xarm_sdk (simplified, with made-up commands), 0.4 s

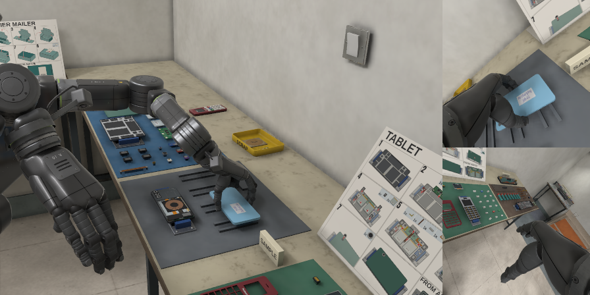R 431 -325 253, 0 0 -100, 88 -48 -1, 96, tips 15 -12 123, 21 106 124, 4 106 125, -13 107 122, -28 104 102. L 605 163 33, 1 1 -100, -86 -50 -2, 68, tips 15 -5 125, 23 -88 125, 6 -89 125, -10 -42 56, -22 -42 51. Base. Camera 675 -837 647, -10 90 -42, 99 11 2
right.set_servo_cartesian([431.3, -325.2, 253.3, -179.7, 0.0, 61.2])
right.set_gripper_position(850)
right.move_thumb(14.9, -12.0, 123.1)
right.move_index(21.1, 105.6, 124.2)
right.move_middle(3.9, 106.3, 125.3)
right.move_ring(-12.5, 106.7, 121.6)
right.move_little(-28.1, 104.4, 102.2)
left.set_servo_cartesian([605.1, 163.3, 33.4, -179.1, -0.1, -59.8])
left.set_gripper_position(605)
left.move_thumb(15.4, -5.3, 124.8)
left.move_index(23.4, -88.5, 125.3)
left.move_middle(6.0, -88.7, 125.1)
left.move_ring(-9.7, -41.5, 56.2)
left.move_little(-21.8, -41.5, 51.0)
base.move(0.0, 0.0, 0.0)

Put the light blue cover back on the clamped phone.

right.set_servo_cartesian([431.4, -325.0, 253.1, -179.8, 0.0, 61.2])
left.set_servo_cartesian([580.1, 161.6, 55.2, -179.1, -0.1, -59.8])
left.set_gripper_position(473)
left.move_thumb(16.3, -26.3, 123.7)
left.move_index(22.7, -76.8, 125.2)
left.move_middle(5.9, -78.1, 124.1)
left.move_ring(-10.5, -42.3, 55.7)
left.move_little(-21.7, -42.2, 50.5)
base.move(0.0, 0.1, 0.0)
